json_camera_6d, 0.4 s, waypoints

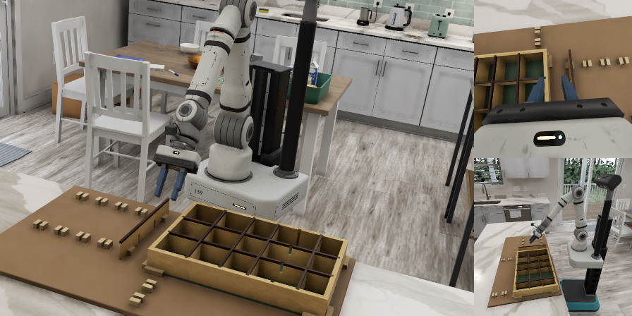R -182 92 1521, -27 92 -30, -95 -20 26, 34. Base. Camera 835, 11 -92 -38
{"arm": {"position": [-0.182, 0.092, 1.521], "rotation": [-0.182, -0.350, -0.919, -0.945, -0.195, 0.262], "gripper": 0.034}, "base": [0.000, 0.000, 0.000]}

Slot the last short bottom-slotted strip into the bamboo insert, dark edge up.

{"arm": {"position": [-0.236, 0.086, 1.537], "rotation": [-0.170, -0.392, -0.904, -0.939, -0.215, 0.270], "gripper": 0.034}, "base": [0.000, 0.000, 0.000]}
